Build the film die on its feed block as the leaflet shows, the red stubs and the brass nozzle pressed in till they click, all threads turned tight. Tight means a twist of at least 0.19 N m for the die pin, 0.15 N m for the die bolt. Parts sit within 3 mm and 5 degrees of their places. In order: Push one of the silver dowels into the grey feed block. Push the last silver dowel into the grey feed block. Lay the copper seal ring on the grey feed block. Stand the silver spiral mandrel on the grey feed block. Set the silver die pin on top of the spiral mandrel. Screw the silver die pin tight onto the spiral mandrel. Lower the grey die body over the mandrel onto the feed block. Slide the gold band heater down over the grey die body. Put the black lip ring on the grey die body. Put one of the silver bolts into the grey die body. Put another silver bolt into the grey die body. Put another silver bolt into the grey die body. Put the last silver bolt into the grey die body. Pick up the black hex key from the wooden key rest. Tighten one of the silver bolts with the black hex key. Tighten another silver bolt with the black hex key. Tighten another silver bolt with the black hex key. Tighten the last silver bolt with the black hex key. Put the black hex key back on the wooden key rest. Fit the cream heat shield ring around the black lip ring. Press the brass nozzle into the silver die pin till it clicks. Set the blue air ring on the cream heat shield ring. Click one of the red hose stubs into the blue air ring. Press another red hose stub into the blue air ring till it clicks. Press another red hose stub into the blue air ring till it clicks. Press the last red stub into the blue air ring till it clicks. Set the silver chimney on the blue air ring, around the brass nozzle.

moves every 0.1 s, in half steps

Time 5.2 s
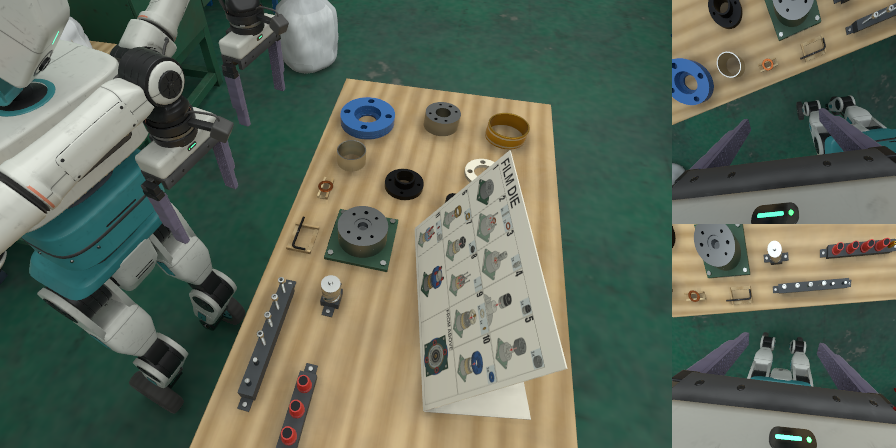C553 R438643368500600500453500412128e394589308 L455643443500600500453500412128e424585511

hold
R500494500 L500494500
R500484500e500484500 L500482500e500482500
R500474500e500472500 L500474500e500472500
R500476500e500472500 L500476500e501474502
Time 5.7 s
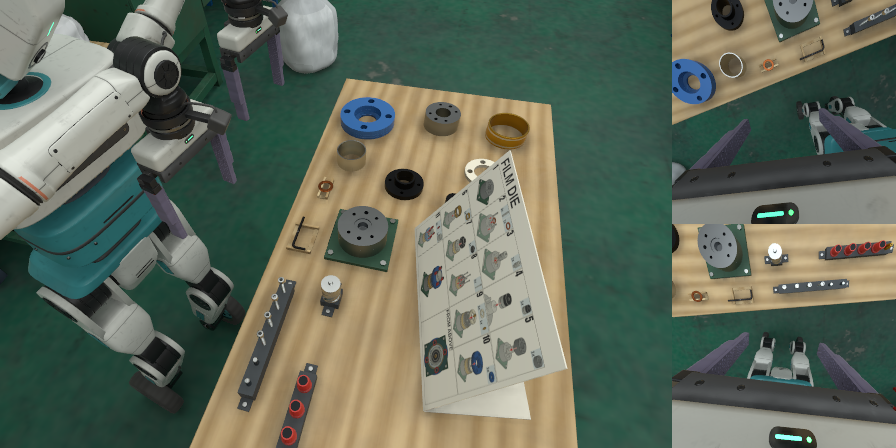C553 R438640368500600500453500412128e394585308 L455640443500600500453500412128e424581511

R500488500
hold
L500500500
hold
hold
hold
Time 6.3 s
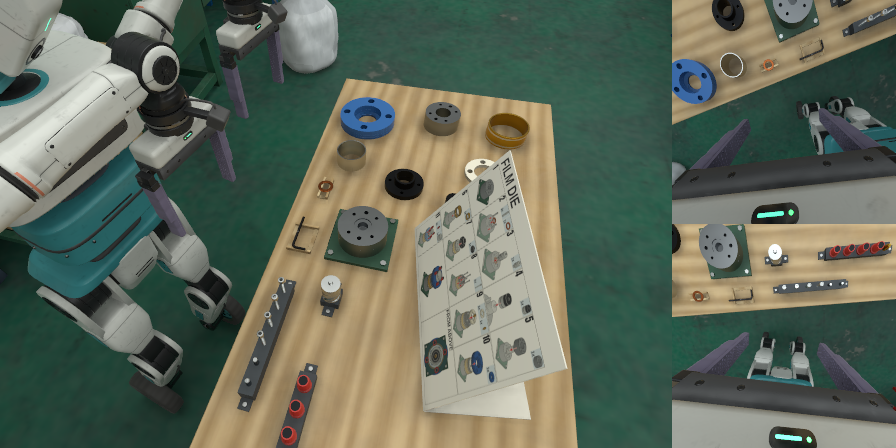C553 R438639368500600500453500412128e394584308 L455638443500600500453500412128e424580511

B500500504
B500500511
B500500519
B501500527
B501500535
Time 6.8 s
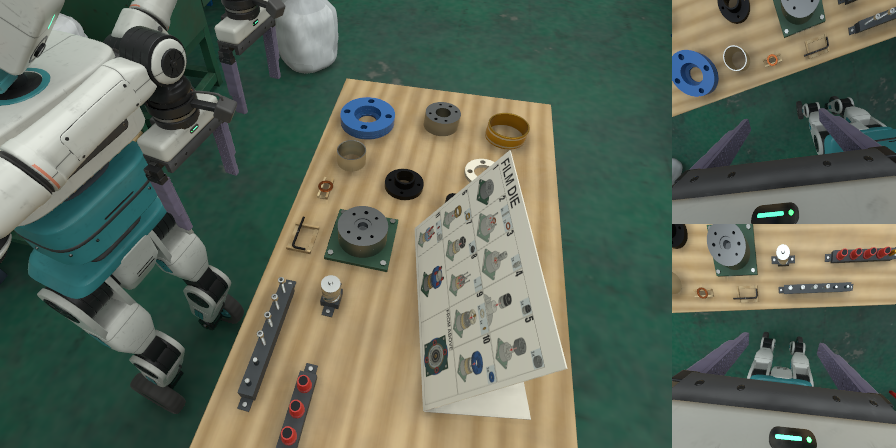C553 R440638372500600500457500410128e399584310 L453638448500600500458500409128e418580514

R501500502 B501500542
L499500503 B501500548
B501500555
B501500561
B501500566
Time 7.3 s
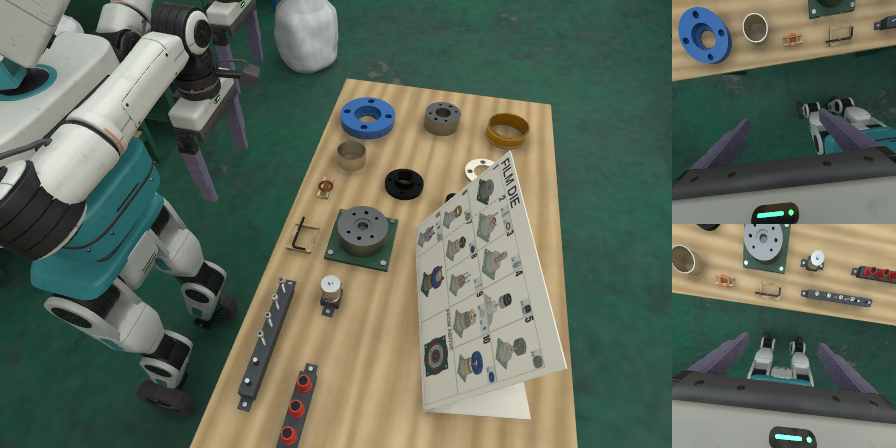C553 R445638390500600500476500403128e417584321 L443638467500600500476500403128e396580525

B502500570
B502500574
B502500577
L498500501 B502500580
R498500501 B502500582
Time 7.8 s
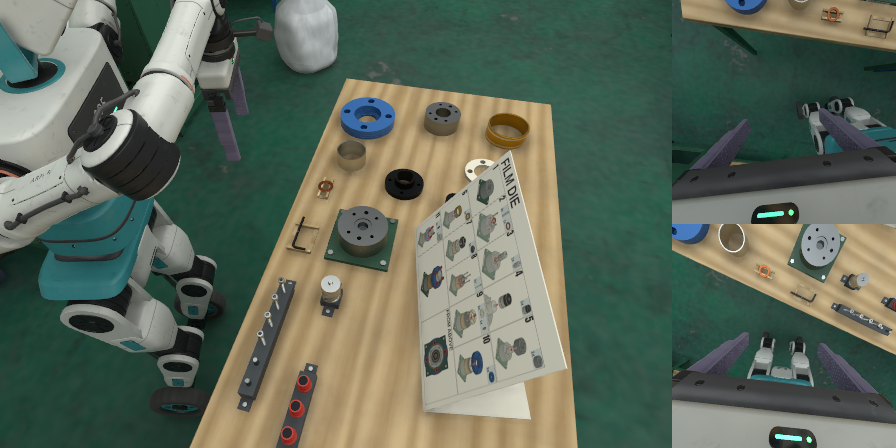C553 R446638416500600500504500400128e438584342 L423638490500600500504500400128e361580532

B501500583
B501501583
B502501582
B502500581
B502500579
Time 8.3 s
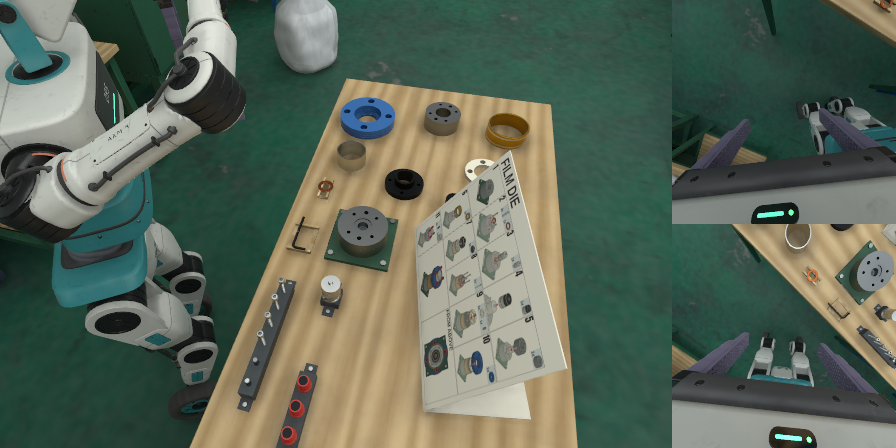C553 R439639444500600500535500406128e454584372 L393638507500600500535500406128e322581529

B502500576
B501500572
B501500568
B501500563
B501500558
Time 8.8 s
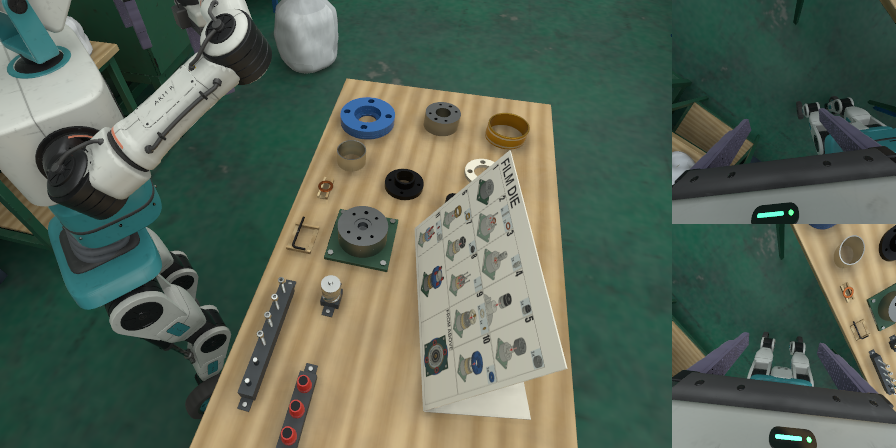C553 R427638464500600500556500417128e460584400 L368638514500600500557500418128e290581516

L502500499 B501500552
B501500545
R502500499 B501500538
B501500530
B501500523
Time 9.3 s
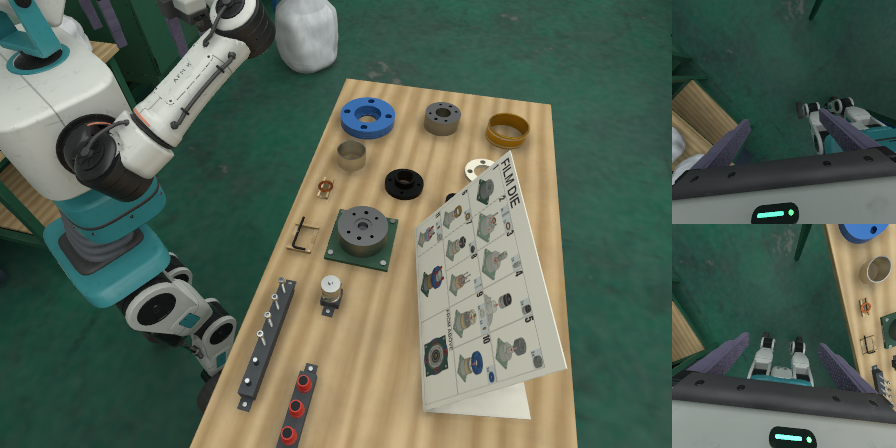C553 R415638476500600500571500429128e460584417 L348638514500600500571500429128e274580504

L503500501 B500500515
R502500499 B500500507
B504500499
B513500490
B525500481
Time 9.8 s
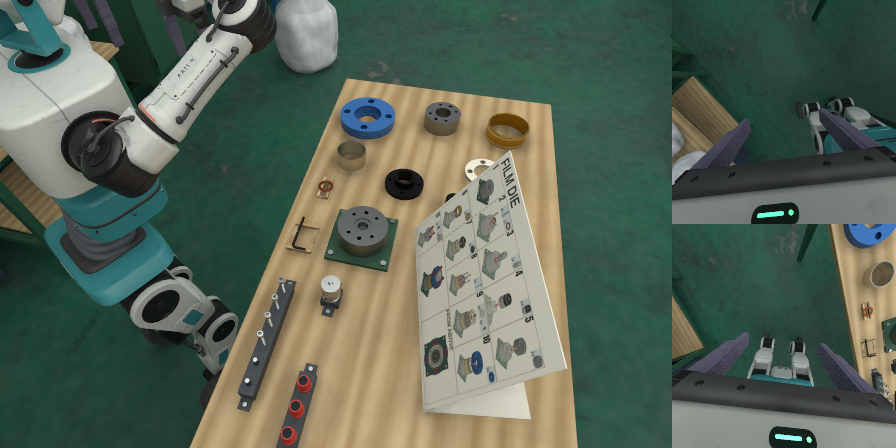C553 R415638478500600500572500431128e461584420 L347638515500600500572500431128e274580504

B537499473
L505502504 B546498466
B554498460
B560498456
L503500501 B564498453
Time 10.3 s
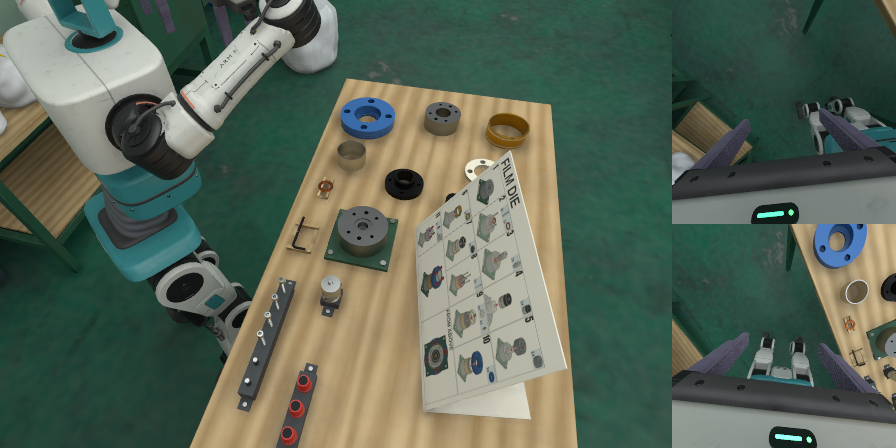C553 R440638487500600500563500423128e481584424 L377638531500600500563500423128e307580532

B565497452
B564497453
R501500497 B561497455
B556498458
B548498463
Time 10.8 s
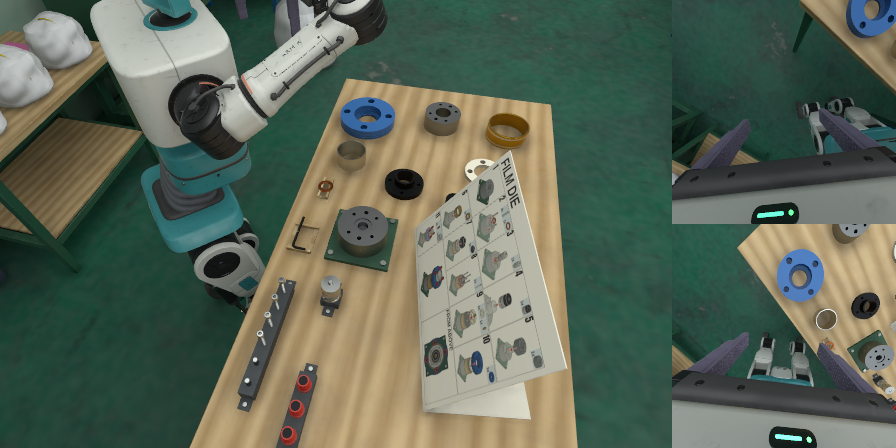C553 R483639494500600500547500412128e508584424 L430638550500600500547500412128e356579561

B539499470
B529499479
B518500487
R496498500 L495500499 B507500494
B500500494
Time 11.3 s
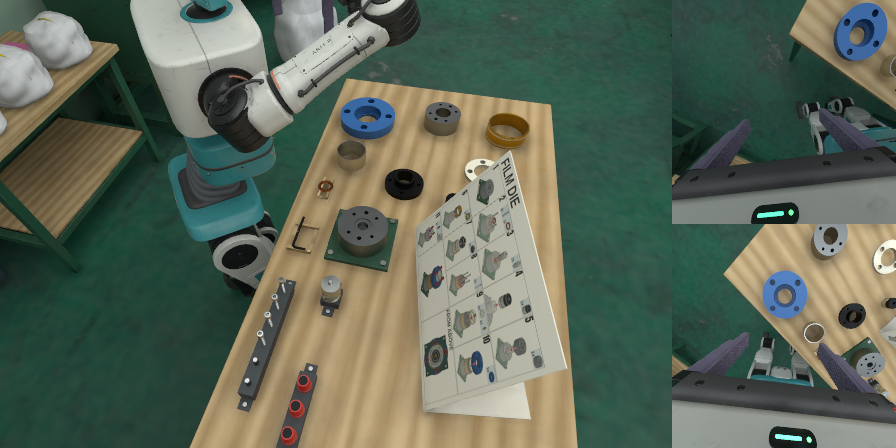C553 R499639494500600500541500409128e519584423 L450638554499600500541500409128e377580570

B499500487
B500500477
R504502500 L505500501 B500500467
B500500458
B501500450
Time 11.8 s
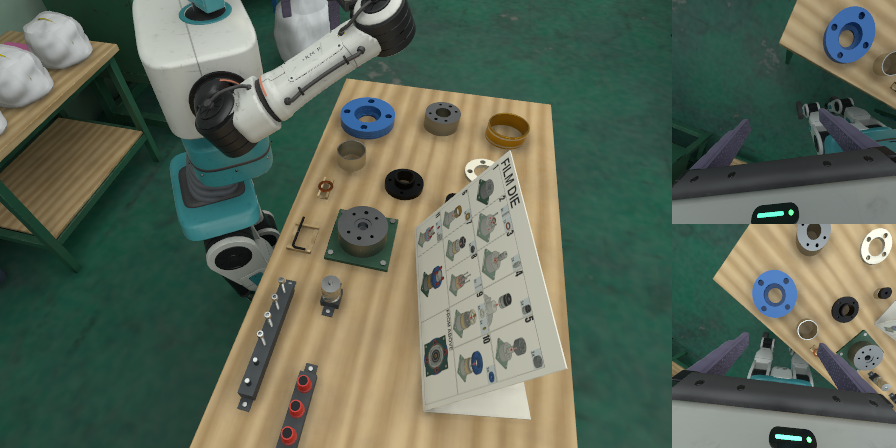C553 R502639486500600500532500405128e516584413 L460638550500600500532500405128e389580574

B501500443
L502500499 B500500437
B500500432
R499500498 L499500498 B500500427
L502500499 B500500423
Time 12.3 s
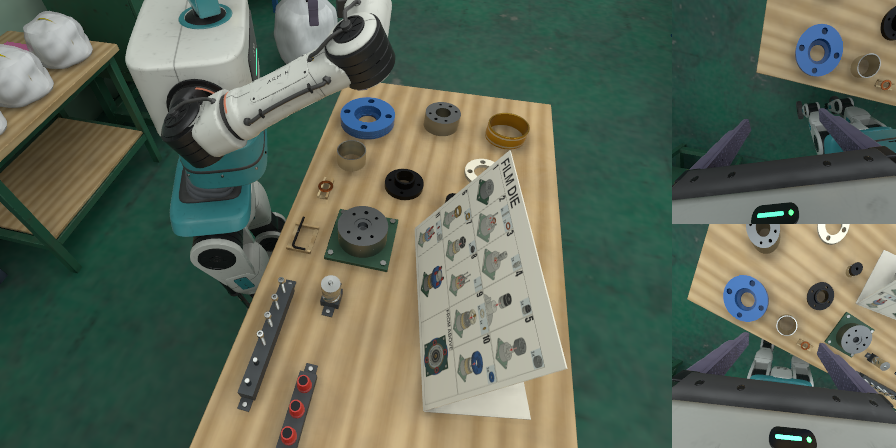C553 R509639464500600500508500400128e504584390 L483638536500600500508500400128e420579577

B500500420
R499500498 B500500419
B500500419
B500500420
B500500422
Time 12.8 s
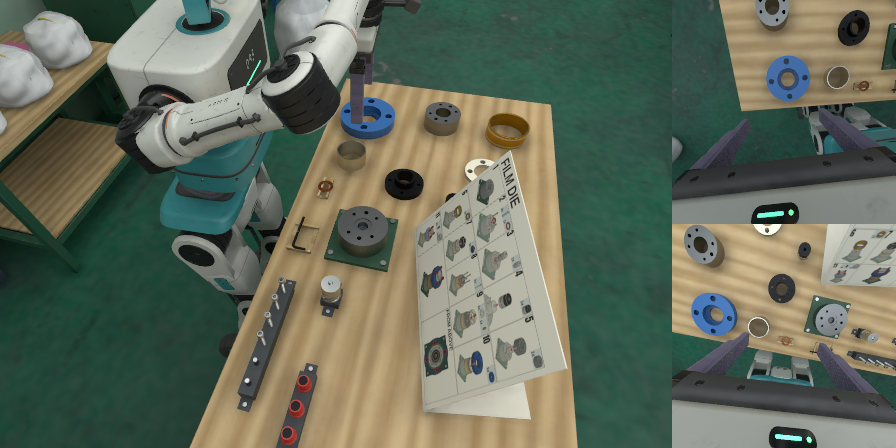C553 R509639435500600500477500403128e482584366 L507638512500600500477500403128e459579569

B500500425
B500500429
B500500434
B500500440
B500500447
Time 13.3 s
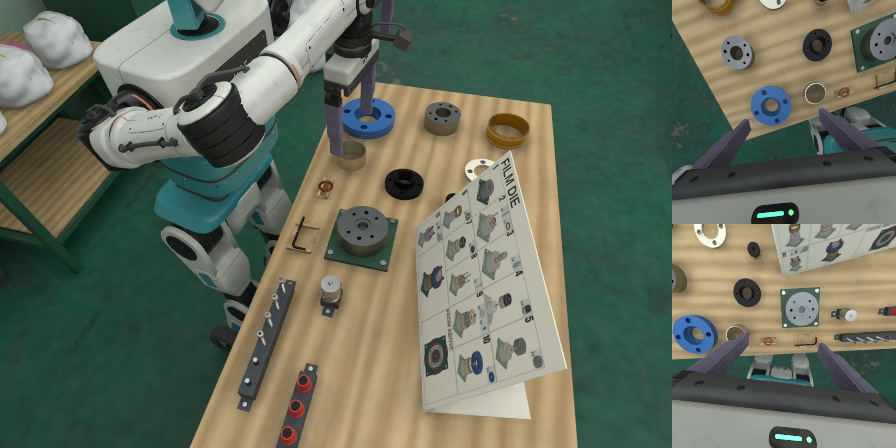C553 R503639411500600500453500412128e459584352 L521638487500600500453500412128e489579554

B500500455
R501500502 L499500503 B500500463
B500500472
B500500481
B500500491
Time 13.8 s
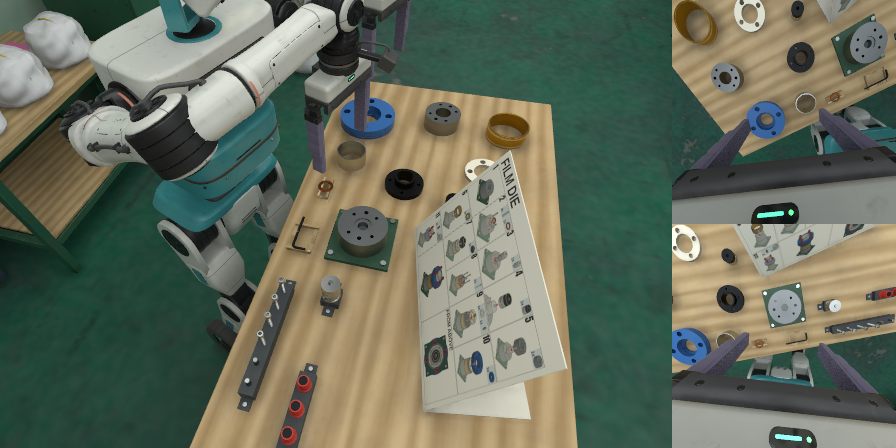C553 R498639401500600500442500419128e446584347 L524638474500600500442500418128e502579545

R501500502
hold
hold
L500500500
hold
hold
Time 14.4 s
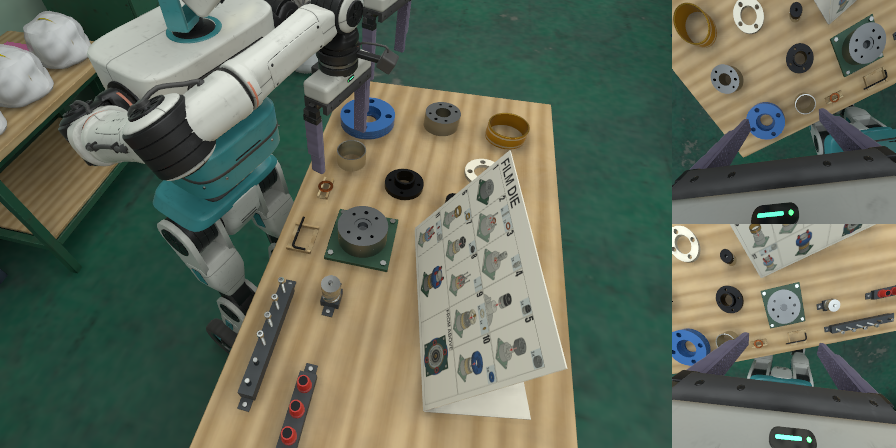C553 R497639401500600500441500419128e446584348 L525638473500600500441500419128e503580544

hold
hold
L504500502497496502500
L509502504494494501500
L512504504492492502500e498520515
L515506505489488504500e497526518
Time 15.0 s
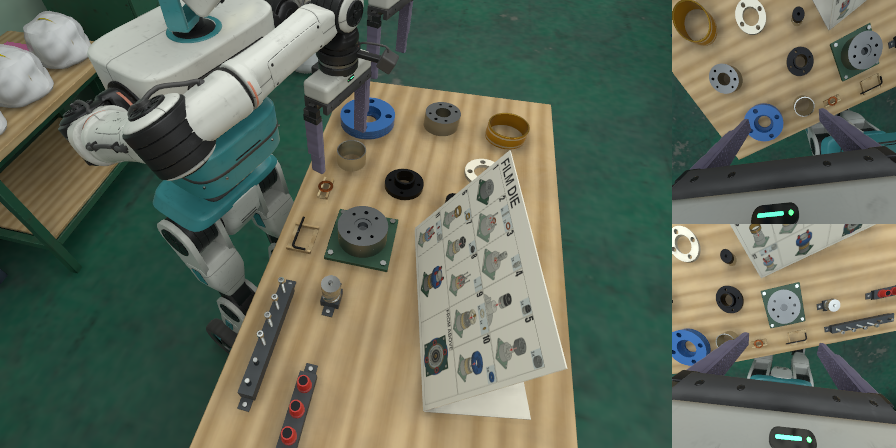C553 R498639401500600500441500419128e446584348 L527639474498600495446495416128e503583547

L519508505487486505500e499536522
L521512504485486506500e503546521
L522516501482486509500e505554520
L522520498481486511500
L524524493482486513500
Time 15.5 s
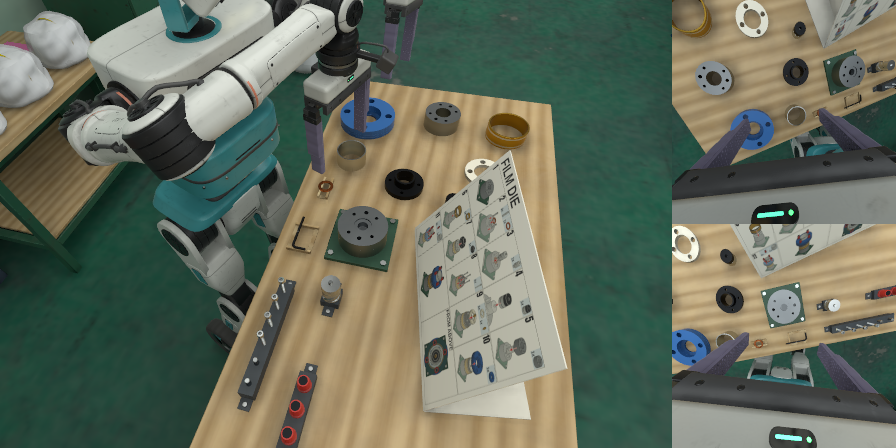C553 R497639401500600500441500419128e446584347 L532643474491597478459476412128e504597552

L523528484482488513500e519566505
L520532474482490513500e526572496
L516534465483494515500e535572488
L514536454486498515500e541568475
L510536443489502513500e548564464
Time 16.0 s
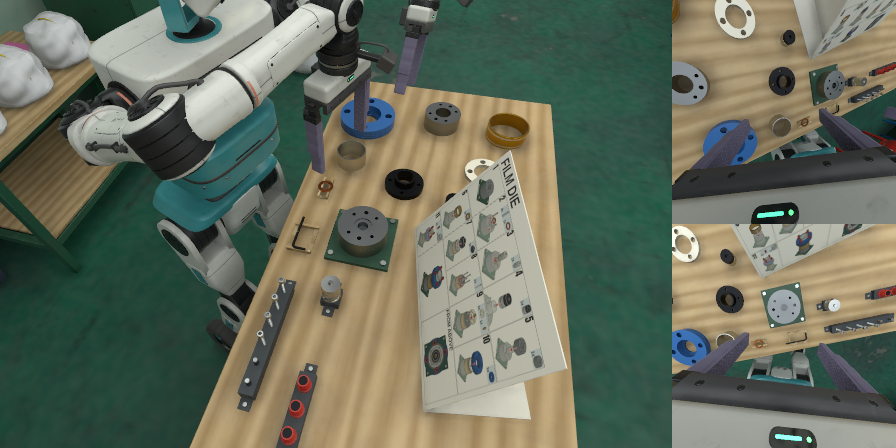C553 R497639401500600500441500419128e446584348 L537652465480590462469458415128e512616550

L505534434494506513500e553556452
L503530426494508510500e554540442
L499526421500510507500e554530435
L497524420502512503500e553516429
L497520420506514499500e549504426
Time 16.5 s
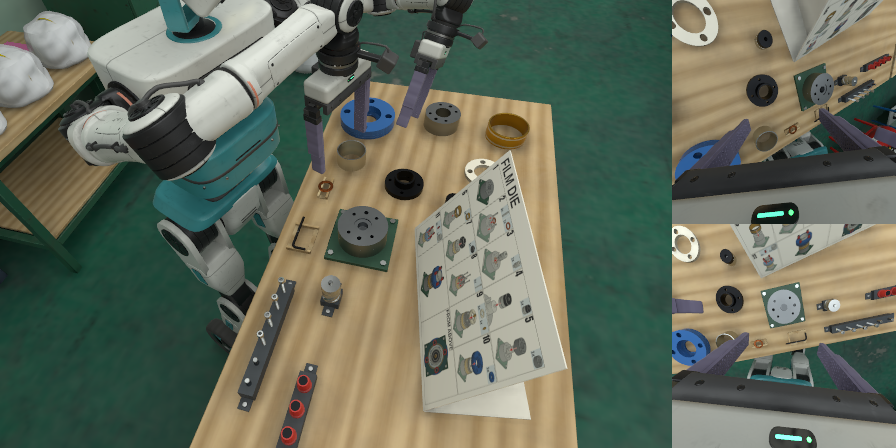C553 R498639401500600500441500419128e446584348 L537660444469588464464454419128e526626533

L497516425509514495500e545492424
L497512429513514490500e542478422
L500510437515512486500e535466423
L500506446516512484500e528458430
Re500500500 L506502455516510484500e521456434
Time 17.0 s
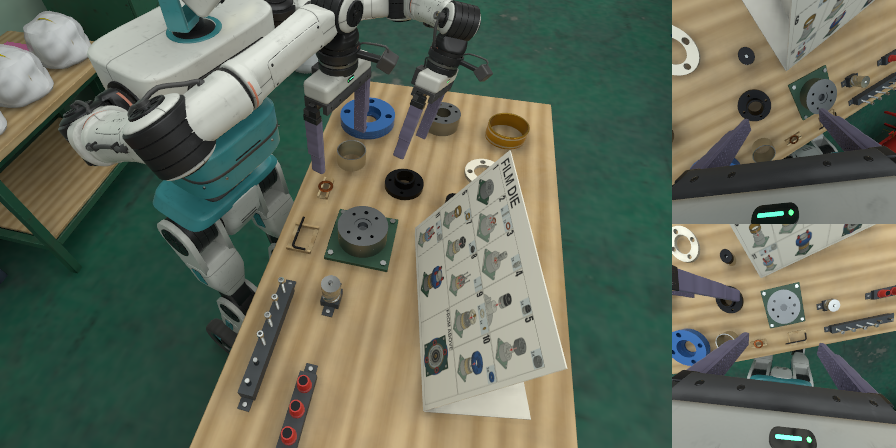C553 R497639401500600500441500419128e446584348 L537662427475595481449471419128e537620512

L511500463516508481500e514452438
L515498470515506479500e509456448
L516494476514504480500e504458456
L516494481512504481500e500456461
L517492485510502482500e498464466
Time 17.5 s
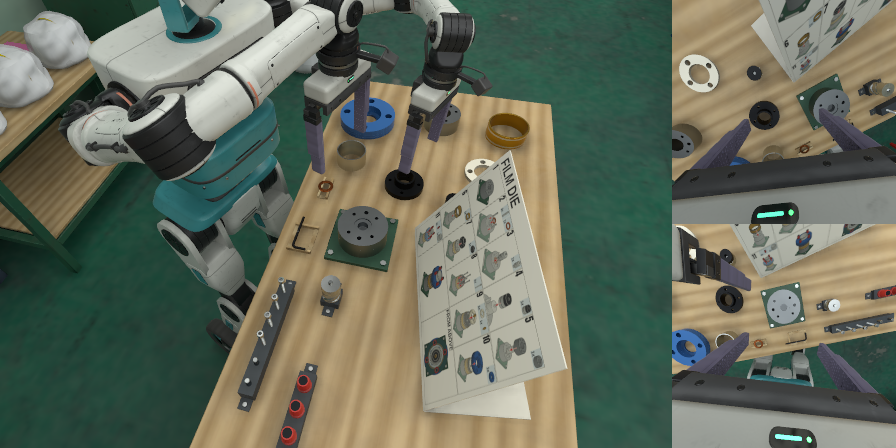C553 R497639401500600500441500419128e446584348 L541661420492600495442492419128e539607497

L515492491508502486500e497472476
L513494495507500489500e497476483
L510496497505500492500e497482488
hold
L500500500
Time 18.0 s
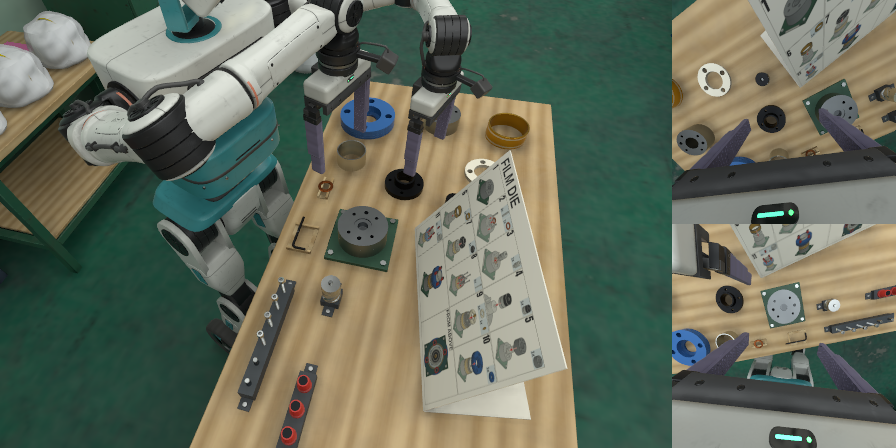C553 R497639401500600500441500419128e446584348 L544660418500600500441500419128e539602493

hold
hold
B500500496
B500500484
B500500466
L500500496 B500500451
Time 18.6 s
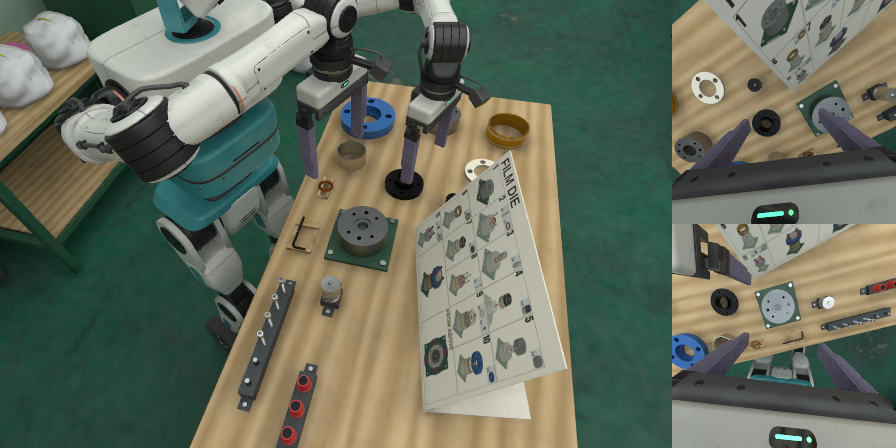C553 R494639396500600500436500423128e441584346 L542660410499600500436500423128e541602487

R498500497 B500500442
L499500498 B500500441
B500500447
B500500459
B500500477
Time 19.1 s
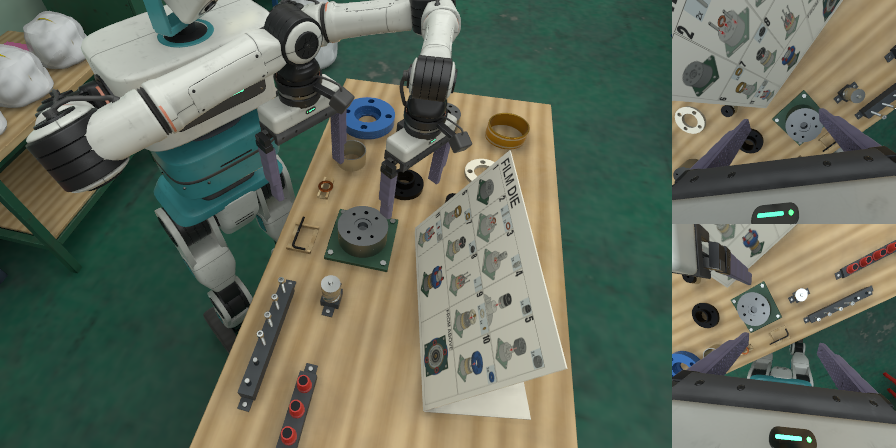C553 R482639381500600500423500437128e420584343 L532660386500600500423500437128e546602461

L501500502 B496500497
R502500503 L502500503 B483500516
B468499530
R498496508 L498496508 B457499537
B456499537
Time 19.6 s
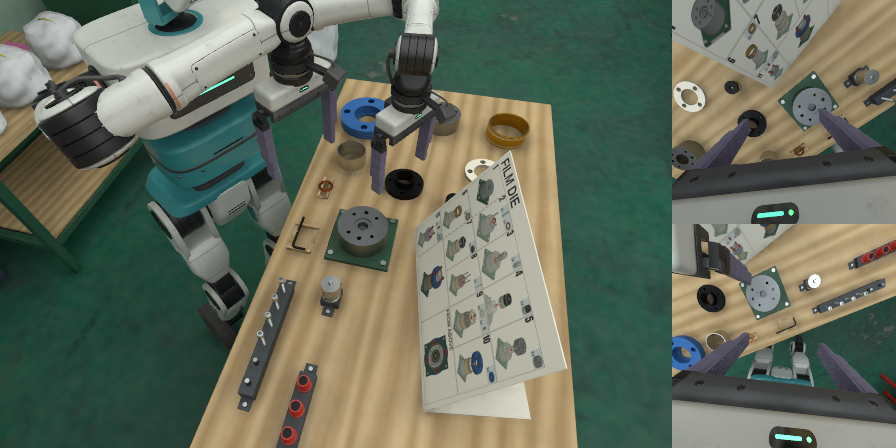C553 R480639396500600500427500431128e419584353 L528660404500600500427500431128e537602478

B465499530
B481499517
B501499510
R503504493 L503502493 B520500516
B535501530
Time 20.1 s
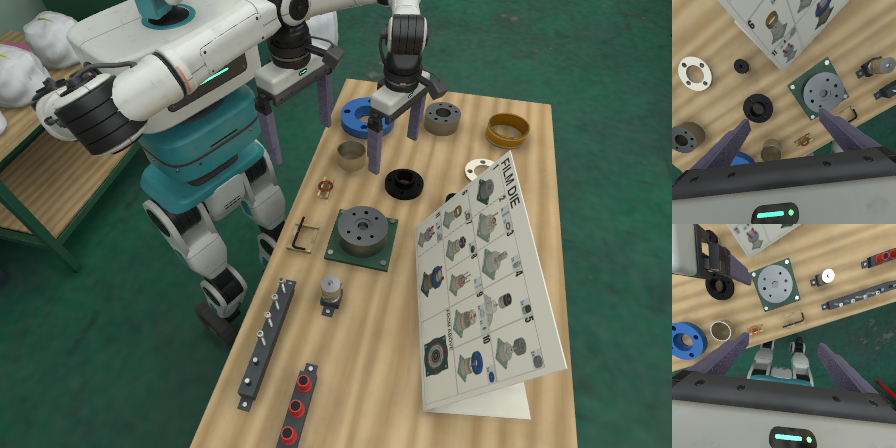C553 R481638406501600500434500425128e422584359 L529659419500600500434500425128e530602493

L504504500 B543502539
B541502538
B530501528
B513500513
hold
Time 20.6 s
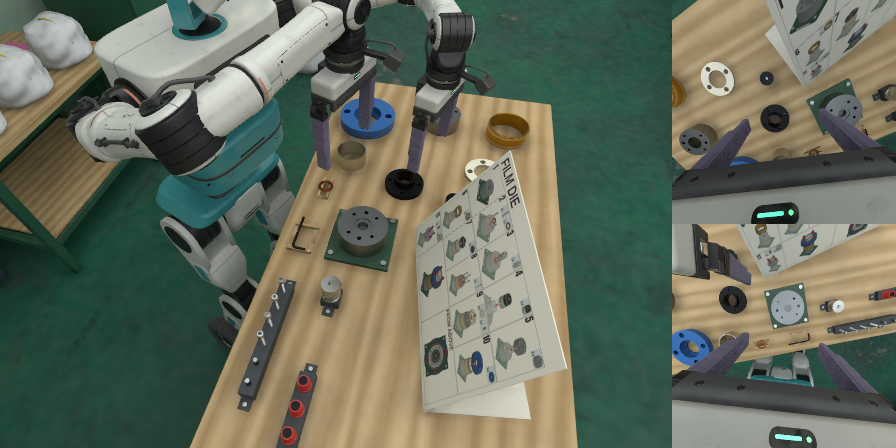C553 R500639403500600500442500419128e448584350 L546660421499600500442500419128e540602496

hold
hold
L503502498
hold
hold
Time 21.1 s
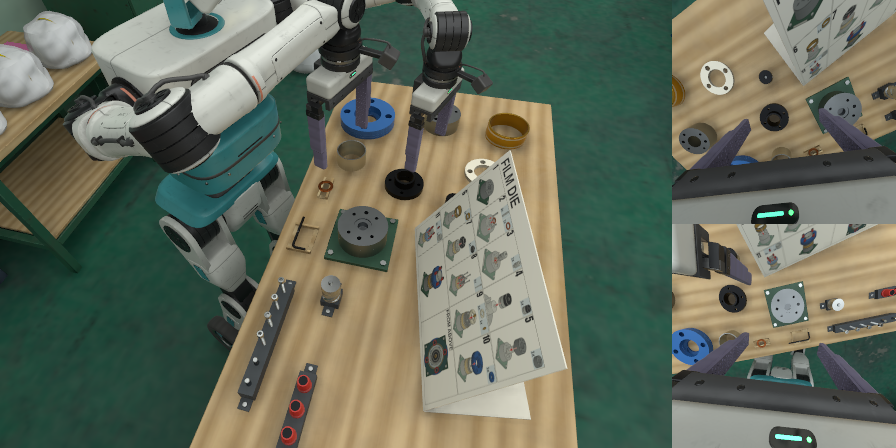C553 R498639404500600500441500419128e447584351 L545660421500600500441500419128e539602496

hold
hold
R489512478500508500460
R475524454500514500460
R464534433500520500460
